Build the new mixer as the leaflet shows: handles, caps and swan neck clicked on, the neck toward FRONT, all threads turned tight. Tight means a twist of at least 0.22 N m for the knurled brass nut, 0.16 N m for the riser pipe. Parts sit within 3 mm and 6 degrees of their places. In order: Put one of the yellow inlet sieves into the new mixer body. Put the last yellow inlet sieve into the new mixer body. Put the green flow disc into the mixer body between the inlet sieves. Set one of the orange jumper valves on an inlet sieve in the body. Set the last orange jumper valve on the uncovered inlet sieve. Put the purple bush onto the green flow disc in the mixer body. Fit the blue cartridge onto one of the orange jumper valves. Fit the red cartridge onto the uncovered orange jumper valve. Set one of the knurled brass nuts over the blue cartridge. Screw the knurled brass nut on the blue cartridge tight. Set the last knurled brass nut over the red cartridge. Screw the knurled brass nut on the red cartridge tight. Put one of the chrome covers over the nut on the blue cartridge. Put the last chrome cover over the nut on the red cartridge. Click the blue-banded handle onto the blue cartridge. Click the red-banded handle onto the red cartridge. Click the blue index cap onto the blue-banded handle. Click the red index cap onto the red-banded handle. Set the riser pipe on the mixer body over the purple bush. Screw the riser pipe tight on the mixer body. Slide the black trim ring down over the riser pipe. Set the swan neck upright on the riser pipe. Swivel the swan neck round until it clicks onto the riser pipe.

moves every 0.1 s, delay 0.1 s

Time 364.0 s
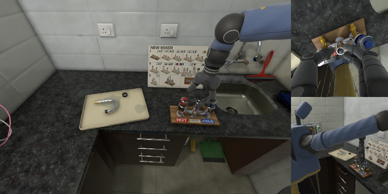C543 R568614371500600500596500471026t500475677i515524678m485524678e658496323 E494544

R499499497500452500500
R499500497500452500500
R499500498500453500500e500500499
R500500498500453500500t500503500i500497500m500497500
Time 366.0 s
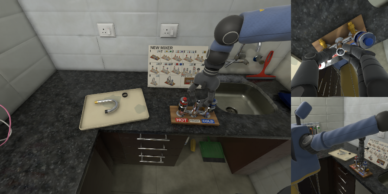C543 R568615371500600500577500437014t500481676i515517677m485518678e659497323 E494544

R500499500500549500500e503505499
R500499500500548500500
R500499499500548500500e505506498
R500500499501548500500
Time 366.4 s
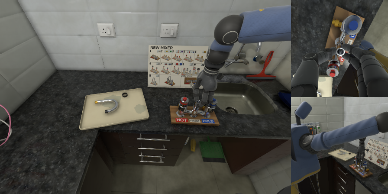C543 R569615371500600500516499401014t500481676i515517677m485518678e659499323 E494544

R500500499501548500500e504506498
R500500499500548500500
R500500499500549500500e504505498
R500500499500549500500
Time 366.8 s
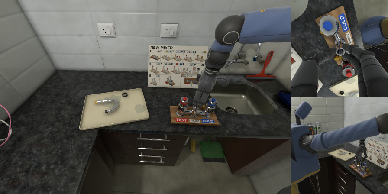C543 R569616371500600500446500416014t500481676i515517677m485518678e660500323 E494544

R499500499500548500500e503505499
R499500499500548500500
R499500499501549500500e503505498
R499500499501549500500
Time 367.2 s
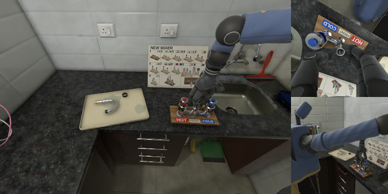C543 R569616370500600500402500480014t500481676i515515677m485520678e661502323 E494544

R499500500500545500500t500521491i500488495m500479492
R499500501500538500500i500492496m500477491e501504500
R499500502500525499500
Ri500496498m500475490
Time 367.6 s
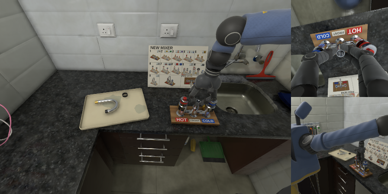C543 R569616370500600500405500531011t500482675i515509675m485522678e662503323 E494544

R500500502500503500500
Ri500498500
Rt500521490i500497499m500473489
R500500502500507500500t500526488i500494498m500469487
